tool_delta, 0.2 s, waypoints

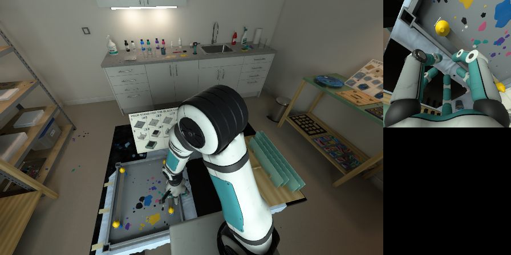R -74 796 315, 1 100 1, -4 -1 100, 43, tips 0 -29 147, 28 -9 147, 18 24 146, -17 24 147, -28 -9 147. Base. Camera 914, 0 70 72, 100 0 0

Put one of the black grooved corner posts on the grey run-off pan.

R437568491501499552499i500500500m500500499r500500499l500500500 B500500500
